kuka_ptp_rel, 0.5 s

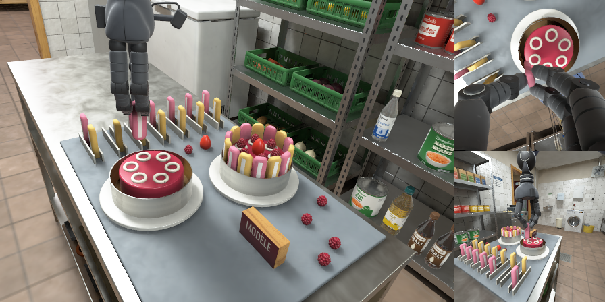R joints 129 9 -128 119 -47 22 -39, 610 36 184, -1 -2 -100, -59 -80 2, 3, tips 0 -13 176, 15 12 178, -15 11 177. Torso joints 648. Base. Camera 370 -438 434, 59 59 -55, 74 -66 9

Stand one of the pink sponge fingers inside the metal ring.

PTP_REL {A1 3.50, A2 9.15, A3 -5.64, A4 6.91, A5 -0.03, A6 -3.21, A7 -33.62}
GRIP(0.0)
SET_base({forward 0.0, left 0.1, turn_left 0.05})
